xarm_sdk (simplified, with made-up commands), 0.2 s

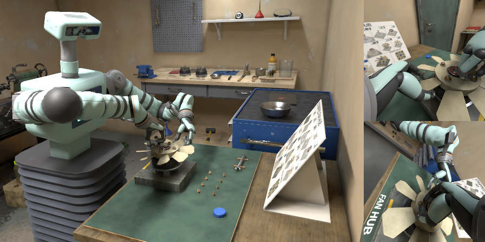R 396 1 136, 1 0 -100, 47 88 0, 6, tips 14 27 90, 15 53 92, 5 37 61. L 463 74 120, -26 -59 -76, -92 40 0, 19, tips 12 -17 104, 12 -61 105, 5 -36 63. Base. Camera 885 -912 583, -37 87 -32, 93 37 -4
right.set_servo_cartesian([395.7, 1.4, 135.6, 179.8, 0.3, 151.7])
right.set_gripper_position(59)
right.move_thumb(14.4, 26.6, 90.2)
right.move_index(14.7, 52.8, 91.7)
right.move_middle(5.4, 36.8, 60.8)
left.set_servo_cartesian([463.5, 73.6, 120.1, -180.0, -40.1, -113.4])
left.set_gripper_position(198)
left.move_thumb(12.4, -17.3, 104.4)
left.move_index(12.5, -61.0, 105.1)
left.move_middle(5.4, -36.4, 62.6)
base.move(0.0, 0.0, 0.0)

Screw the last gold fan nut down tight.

right.set_servo_cartesian([395.6, 1.5, 135.5, 179.8, 0.0, 151.5])
right.set_gripper_position(48)
right.move_thumb(14.5, 27.7, 90.3)
right.move_index(14.7, 51.2, 91.7)
right.move_middle(5.4, 36.9, 61.6)
left.set_servo_cartesian([463.2, 74.1, 120.2, -180.0, -40.2, -113.5])
left.set_gripper_position(171)
left.move_thumb(12.7, -18.5, 104.3)
left.move_index(12.9, -58.4, 104.6)
left.move_middle(5.4, -36.4, 62.7)
